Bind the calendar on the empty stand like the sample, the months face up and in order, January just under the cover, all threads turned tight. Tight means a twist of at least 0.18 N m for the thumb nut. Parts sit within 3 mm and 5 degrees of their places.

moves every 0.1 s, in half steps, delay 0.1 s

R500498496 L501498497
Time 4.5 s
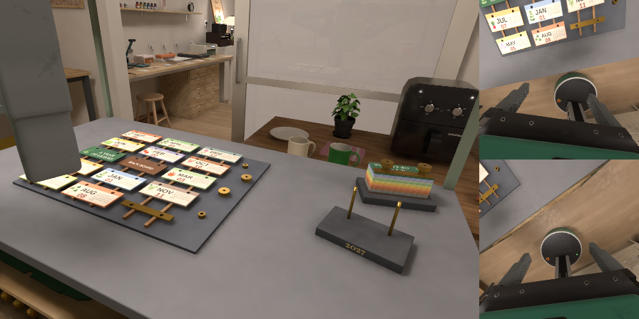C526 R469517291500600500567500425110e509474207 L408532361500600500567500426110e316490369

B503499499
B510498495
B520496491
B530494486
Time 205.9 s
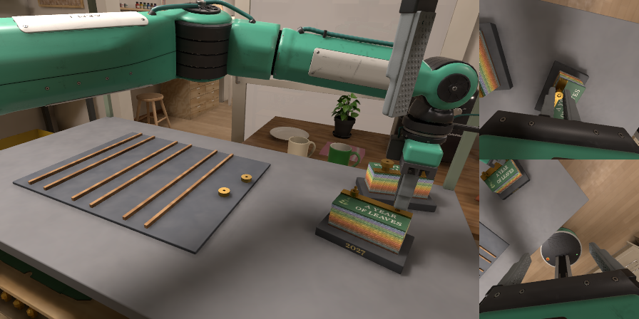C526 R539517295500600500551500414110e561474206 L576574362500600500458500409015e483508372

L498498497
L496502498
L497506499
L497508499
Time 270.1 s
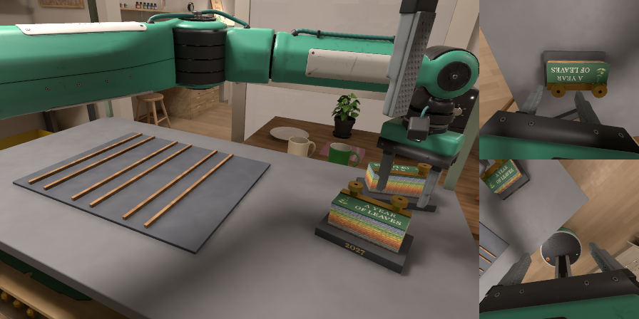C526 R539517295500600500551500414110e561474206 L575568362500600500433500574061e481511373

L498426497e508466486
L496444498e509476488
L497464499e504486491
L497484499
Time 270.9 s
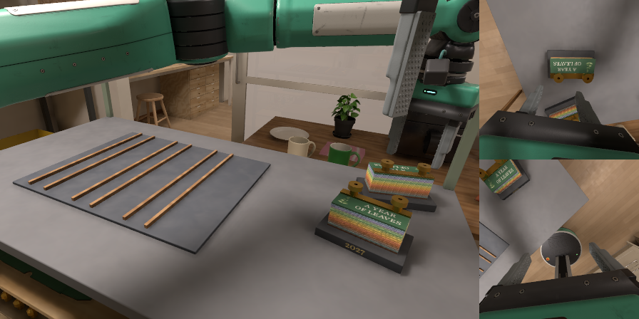C526 R539517295500600500551500414110e561474206 L575552362500600500433500574061e481502372

hold
hold
hold
hold
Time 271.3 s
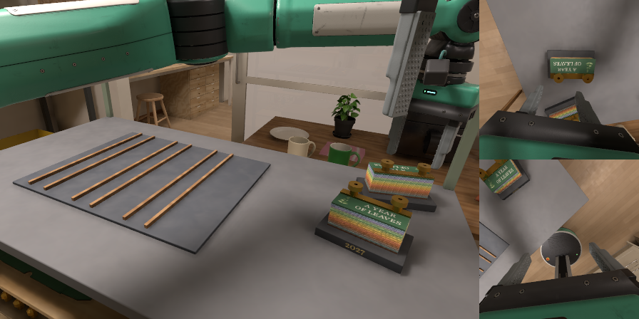C526 R539517295500600500551500414110e561474206 L575552362500600500433500574061e481502372

hold
hold
hold
hold
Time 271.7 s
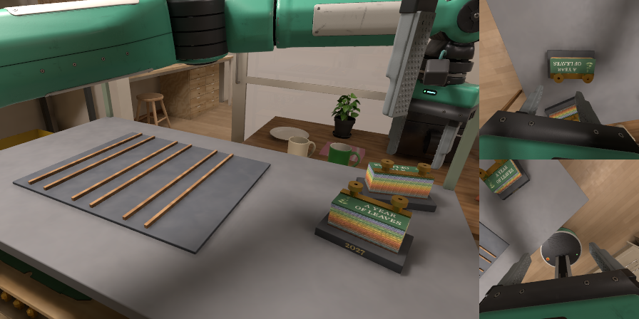C526 R539517295500600500551500414110e561474206 L575552362500600500433500574061e481502372

done
